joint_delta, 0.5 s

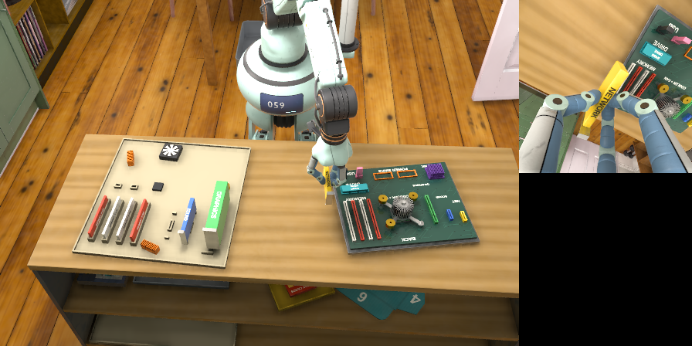R joints -15 39 75 -2 62 -80, 582 149 174, 0 -1 -100, -9 100 -1, 5, tips 0 -14 145, 4 7 144, -5 7 143. Torso joints 320. Base. Camera 1474 85 1176, -67 -9 -74, -8 100 -4

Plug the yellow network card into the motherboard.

R385560394497552588546t500538469i462474449m537474452 B500500500
